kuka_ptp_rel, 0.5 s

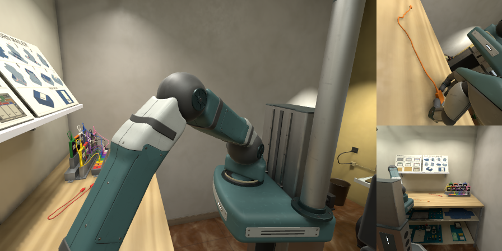R joints -44 54 93 70 170, 358 278 -4, -8 6 -99, -61 -79 0, 10, tips 17 28 106, 18 64 107, 7 43 74. Torso joints 650. Base. Camera 274 574 501, -4 -98 -20, -100 4 3

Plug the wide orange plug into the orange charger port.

PTP_REL {A1 0.05, A2 0.03, A3 0.00, A4 -0.02, A5 -0.04}
GRIP(4.4)
SET_thumb({thumb_x -0.9, thumb_y 2.8, thumb_z -0.9})
SET_index({index_x 0.4, index_y -4.1, index_z -1.3})
SET_middle({middle_x -1.0, middle_y 0.0, middle_z 0.1})
